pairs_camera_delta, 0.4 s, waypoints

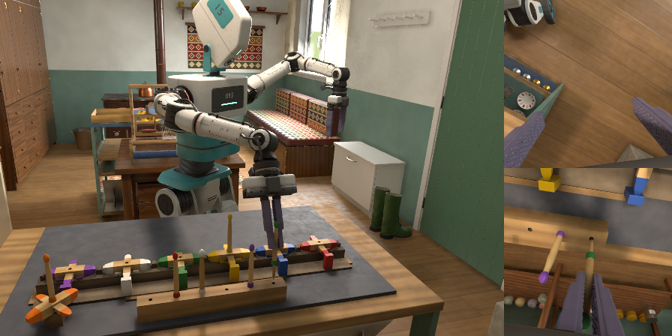R 58 184 929, 11 98 -19, 96 -5 26, 10. L 384 -168 1760, -3 95 31, 58 -23 78, 128. Base. Camera 630, 3 -95 -31

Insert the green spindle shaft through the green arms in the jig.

R: position x=-35 y=-34 z=+42 rotation rx=+0.2 ry=+0.0 rz=+0.0 grip=-10 | L: position x=+0 y=+0 z=+0 | base forward=+0 left=+0 turn_left=+0.0
